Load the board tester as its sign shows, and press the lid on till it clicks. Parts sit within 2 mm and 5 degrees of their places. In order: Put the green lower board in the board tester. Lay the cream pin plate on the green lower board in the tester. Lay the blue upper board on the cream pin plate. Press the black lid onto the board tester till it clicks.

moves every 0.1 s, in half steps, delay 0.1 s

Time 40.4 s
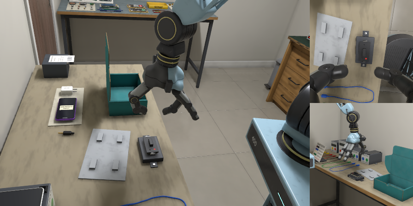C534 R510615410490599504598509520048t500463658i530625657m500535660r470624657e582461364

hold
hold
hold
hold
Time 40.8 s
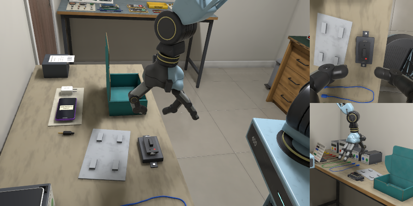C534 R510615410490599504598509520048t500463658i530625657m500535660r470624657e582461364

hold
hold
hold
hold
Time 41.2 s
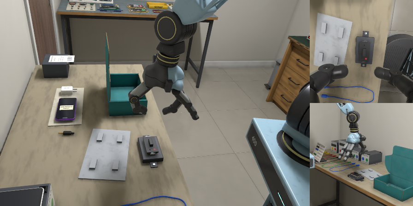C534 R510615410490599504598509520048t500463658i530625657m500535660r470624657e582461364

done
